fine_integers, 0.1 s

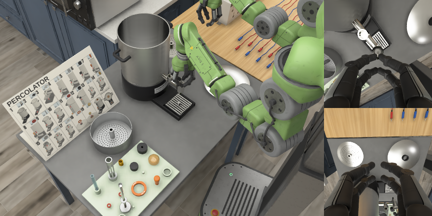R 493 -370 269, 0 0 -100, -97 26 0, 12, tips 19 -14 146, 18 14 147, -18 14 147, -18 -14 146. L 463 -36 208, 0 0 -100, -82 -57 1, 0, tips 19 7 146, 18 -9 146, -18 -5 145, -18 5 145. Base. Camera 137 813 1256, 26 -53 -81, -89 -45 1
49347,-37001,26898,19165,-24880,36,1180,1858,-1368,14620,1842,1413,14669,-1842,1372,14662,-1842,-1406,14626,46300,-3586,20815,27826,-14469,-37,7,1874,706,14624,1842,-901,14640,-1842,-544,14546,-1842,518,14523,0,0,0

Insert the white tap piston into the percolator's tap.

49364,-36988,26969,19164,-24880,60,1178,1857,-1375,14620,1842,1407,14668,-1842,1354,14657,-1842,-1410,14622,46326,-3630,20190,27825,-14465,-38,32,1872,-647,13925,1842,1171,13647,-1842,1118,13679,-1842,-1143,13666,12,0,-1
